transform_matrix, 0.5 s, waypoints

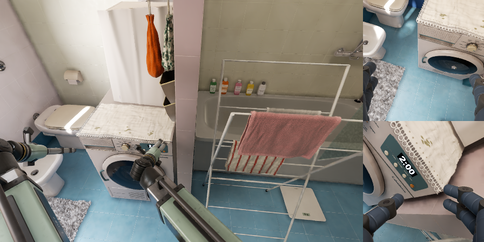R 606 80 754, 81 -14 -57, 40 -58 71, 55, tips 0 -37 145, 12 36 146, -12 36 146. L 512 468 874, 62 4 -79, 9 -100 2, 126, tips 0 75 145, 12 -74 147, -12 -74 147. Camera 43 -3 1439, 74 -4 -67, -5 -100 0
right matrix: 0.433 0.401 0.807 0.606 0.804 -0.578 -0.144 0.080 0.409 0.711 -0.572 0.754; gripper: 0.055; thumb: 0.000 -0.037 0.145; index: 0.012 0.036 0.146; middle: -0.012 0.036 0.146
left matrix: 0.783 0.094 0.615 0.512 0.089 -0.995 0.040 0.468 0.616 0.023 -0.787 0.874; gripper: 0.126; thumb: 0.000 0.075 0.145; index: 0.012 -0.074 0.147; middle: -0.012 -0.074 0.147

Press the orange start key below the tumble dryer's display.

right matrix: 0.433 0.402 0.807 0.605 0.803 -0.579 -0.143 0.080 0.409 0.710 -0.573 0.706; gripper: 0.056
left matrix: 0.783 0.094 0.614 0.513 0.089 -0.995 0.040 0.468 0.615 0.023 -0.788 0.826
